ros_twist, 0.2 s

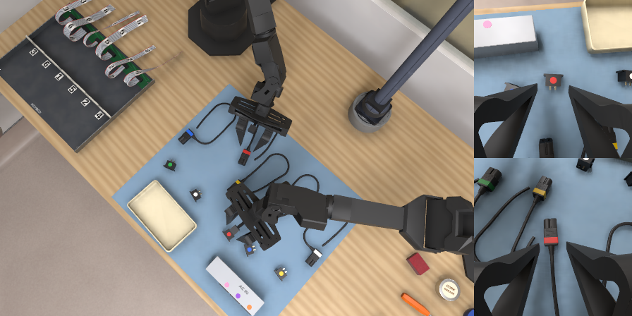R 281 -168 880, 52 14 -84, 33 -94 5, 34. L 460 -45 892, 41 -13 -90, -21 -98 4, 40. Camera 521 10 1817, -20 -18 -96, -69 73 0

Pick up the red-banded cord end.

right_twist: {linear: {x: 0.001, y: -0.003, z: -0.003}, angular: {x: -0.01, y: -0.01, z: 0.01}}
right_gripper: {position: 0.034}
left_twist: {linear: {x: 0.000, y: 0.000, z: 0.000}, angular: {x: 0.00, y: 0.00, z: 0.00}}
left_gripper: {position: 0.040}
